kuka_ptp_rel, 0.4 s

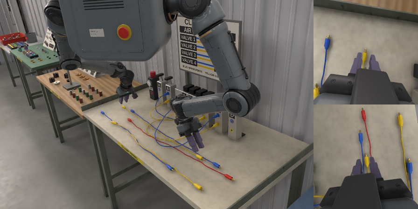R joints -9 30 -61 104 33 -105 151, 140 -213 56, -26 -43 -86, -86 51 0, 25. L joints 33 33 -61 67 -32 -61 133, 532 337 55, 30 40 -86, 79 -61 0, 25. Torso joints 678. Base. Camera -850 -446 774, 83 34 -44, 33 -94 -9

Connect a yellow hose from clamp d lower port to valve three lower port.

R: PTP_REL {A1 -0.77, A2 -0.69, A3 1.11, A4 -1.16, A5 0.45, A6 1.08, A7 -0.82}
L: PTP_REL {A1 0.09, A2 -0.53, A3 -0.37, A4 -1.39, A5 0.83, A6 0.85, A7 -0.38}
